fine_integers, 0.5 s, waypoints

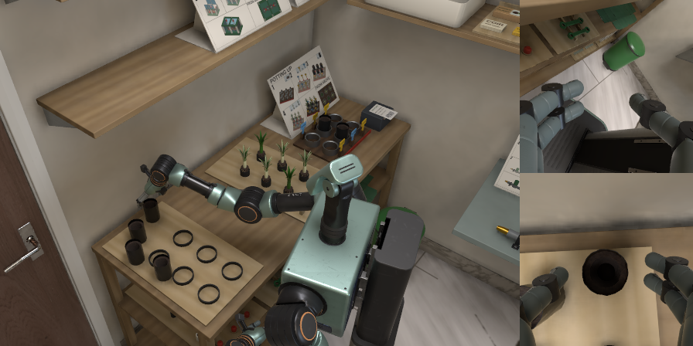R 782 -199 128, 47 -13 -88, -26 -97 0, 75, tips 0 -47 146, 12 45 146, -12 46 147. L 207 51 14, -8 -84 -53, -73 -31 60, 44, tips 0 31 145, 12 -30 147, -12 -30 147. Base. Camera -100 827 1409, 29 -68 -67, -92 -39 0
78164,-19880,12807,29542,-3921,7598,7487,0,-4665,14562,1151,4512,14642,-1152,4552,14682,20735,5147,1414,19569,-9092,4028,4420,0,3137,14547,1152,-2993,14654,-1152,-2993,14654,0,0,0

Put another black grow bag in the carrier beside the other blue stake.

78403,-19647,10615,29547,-3925,7603,6680,0,-4357,14562,1152,4107,14642,-1151,4247,14682,20728,5166,1409,19582,-9102,4029,4462,0,3114,14577,1151,-3098,14665,-1152,-3098,14665,-3,-14,2
